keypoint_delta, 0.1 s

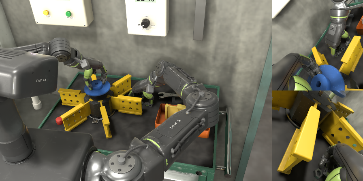R -23 805 931, 0 100 0, -88 0 47, 16, tips 17 25 107, 17 69 108, 6 43 74, -10 40 66, -21 39 59. L -192 662 900, 1 100 0, -70 1 -72, 39, tips 14 -20 124, 23 -73 125, 6 -74 125, -10 -43 56, -22 -42 51. Base. Camera 1762, -4 62 79, 100 6 0

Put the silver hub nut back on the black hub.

R500500500495500503505500498t501505500i501494500m500500500r500501500l500500499 L500505501510500510490500489t502481496i499510498m501509497r500500500l501500500 B500500500
